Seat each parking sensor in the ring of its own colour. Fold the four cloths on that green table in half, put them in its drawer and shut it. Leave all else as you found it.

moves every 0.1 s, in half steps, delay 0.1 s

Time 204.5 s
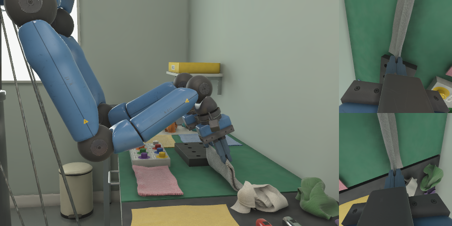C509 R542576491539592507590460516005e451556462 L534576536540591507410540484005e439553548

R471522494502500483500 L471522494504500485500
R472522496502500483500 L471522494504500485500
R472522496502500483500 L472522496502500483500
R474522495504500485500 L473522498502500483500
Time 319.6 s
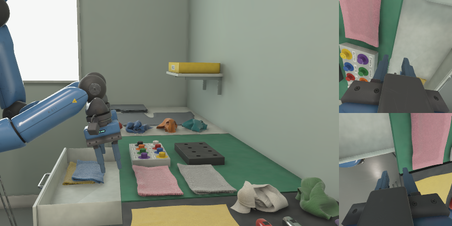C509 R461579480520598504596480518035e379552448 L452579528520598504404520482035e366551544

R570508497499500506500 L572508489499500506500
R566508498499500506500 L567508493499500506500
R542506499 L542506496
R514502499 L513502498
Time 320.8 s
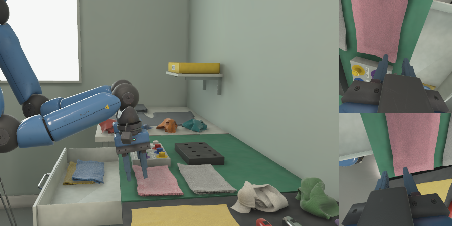C509 R478586480513599503598487518035e397547453 L470586525512599503403513482037e385544540

R506532498500500503500 L508532494500500503500
R502520499 L503520498
R498514501500500500500 L500514500
R498514501 L498514501
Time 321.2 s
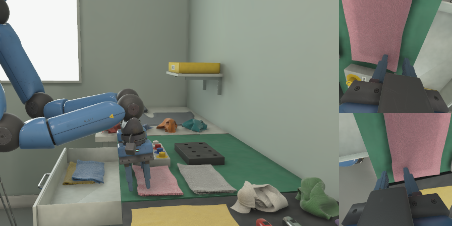C509 R479593480510599502598490518038e398547453 L472593524510599502402510482038e388542540

R500516500 L498516501
R500516500 L500516500
L500510500
R500504500
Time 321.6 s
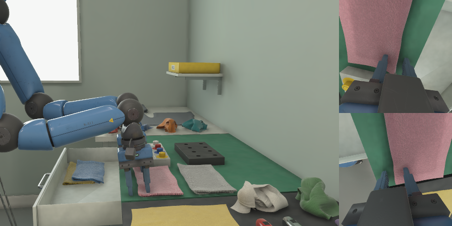C509 R479596480510599502598490518038e398547453 L471596524510599502402510482037e388542540

hold
R500504500500500500495 L500504500500500500496
hold
hold
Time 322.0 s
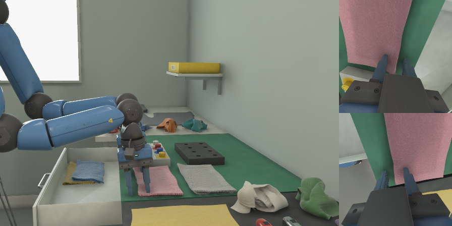C509 R479596480511599502598489518037e397547453 L471596524511599502402511481038e387543540

R497504500500500503500 L500502500
R497502500500500503496 L497502500500500503495
R499504498 L500502500
R500504500500500503495 L500502500500500503495
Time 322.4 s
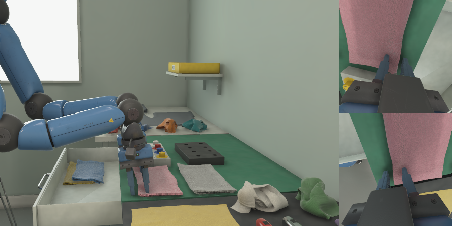C509 R479596480511599502598489518031e398547453 L472596524511599502402511481030e387543540

R500502500 L501502502
R500504500500500503495 L501504502500500500496
R503504500
R502504499500500500494 L500502500500500503493
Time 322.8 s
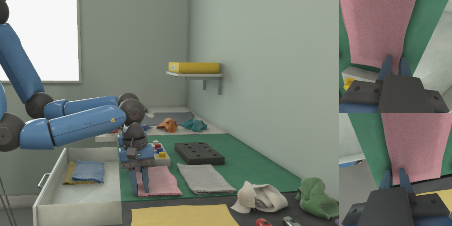C509 R480596480510599502598489518022e398546453 L473596524511599502402511481022e388542540

R503504500500500500500 L503502500
R500504500500500503495 L503504500501500502496
R502504499 L504502502500500500500
R502504499500500500494 L503502500500502500494
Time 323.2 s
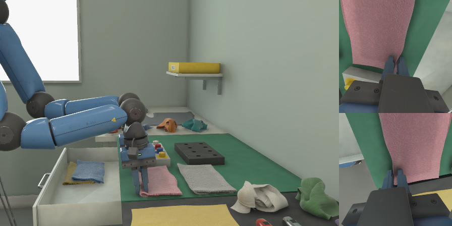C509 R481596480511599502598489518013e399546453 L473596525510599503402511481013e389542540

R503504500500500500494 L504502502500500500494
R503504500 L506502501
R504504499 L508502501
R506504501 L510502503
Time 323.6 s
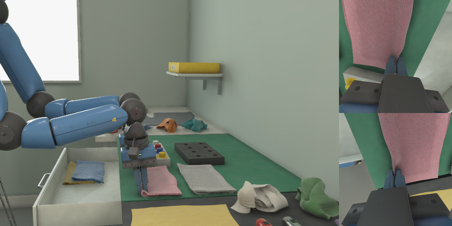C509 R481596480511599502598489518007e400546454 L474596525510599502402511481008e389542540

R506504501
hold
hold
hold
R502490499 L500490500
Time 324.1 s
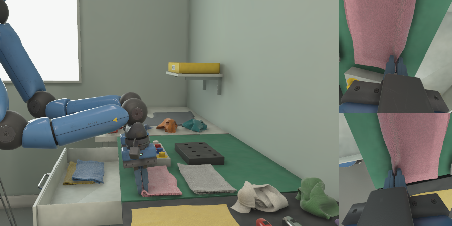C509 R481596480510599502598489518007e400546454 L474595525510599502402511481007e390541540

R497478500500500497500 L494478499500500497500
R494474499501500494500 L492472499501500494500
R489470498501500494500 L489470498501500494500
R485462496501500494500 L483462498502502493500
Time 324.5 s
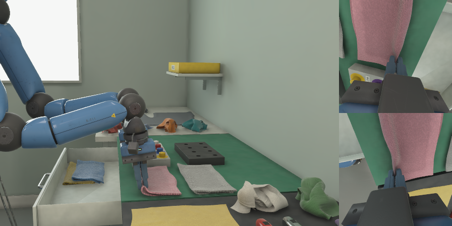C509 R481591480513599503598487518007e399546453 L473591525513599503403513481006e388542540

R483456498501500492500 L482456496501502492500
R483454498501500492500 L482454496501500492500
R483456498501500492500 L483456498501498492500
R483460498503500490500 L485460496501500492500
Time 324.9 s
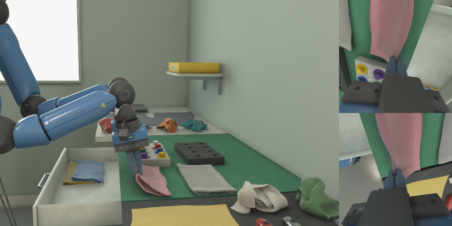C509 R477581480519598504597481518007e395548452 L469581524519598504404520482006e384544540

R480466497501500492500 L482466496501500492500
R482466496501500492500 L482466496503500490500
R482466496501500492500 L480466497503500490500
R480466497501500492500 L480466497501500492500
